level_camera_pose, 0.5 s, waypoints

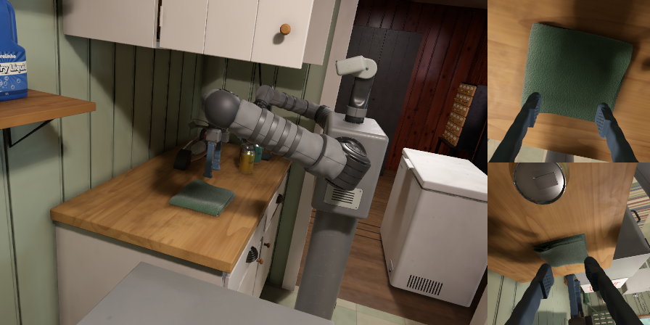R 65 383 1485, -25 73 -63, 93 0 -37, 46. L -58 448 1205, -1 100 -2, 23 2 97, 80. Camera 579, 4 32 95, 99 -14 0
R516596621475573437593500463046 L485612551499600498523502597080

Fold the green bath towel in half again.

L479608506510594534522465591080
